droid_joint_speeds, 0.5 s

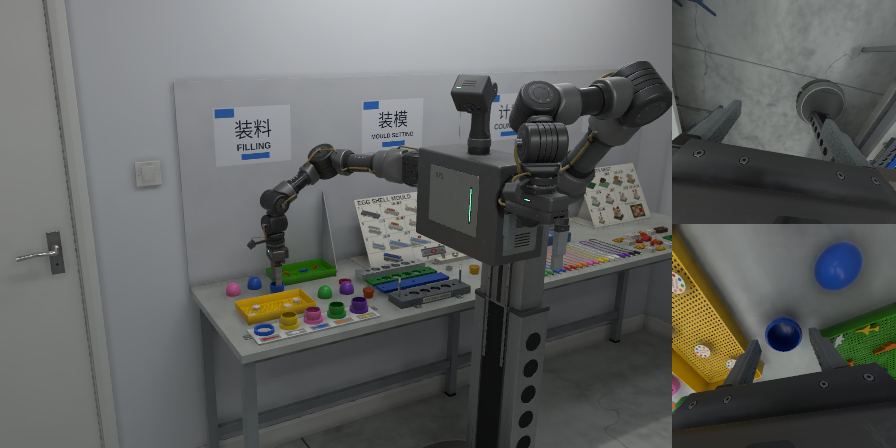R joints 90 69 -124 81 -57 5 -66, 431 -605 859, 0 0 -100, -17 -98 0, 66. L joints 0 138 4 108 -75 46 116, 357 522 1286, 0 0 -100, 0 -100 0, 110. Torso joints 802. Base. Camera 1178 1307 1660, -44 -85 -28, -89 46 0

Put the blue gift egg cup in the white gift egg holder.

[-0.15, -0.05, 0.00, -0.08, 0.14, 0.01, 0.00, 0.40, 0.00, 0.00, 0.00, 0.00, 0.00, 0.00, 0.00, 0.00, 0.000, 0.000, 0.000, 0.000]
